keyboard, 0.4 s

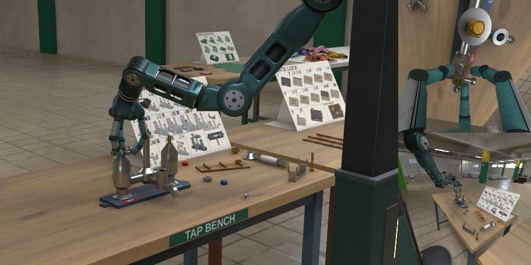R -199 449 1635, -3 100 1, 47 2 -88, 35, tips 0 -30 152, 18 10 152, -23 14 152. Base. Camera 1465, 0 24 97, 100 -1 0

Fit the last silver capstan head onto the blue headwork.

> r6 z2 thumb 0 2 0
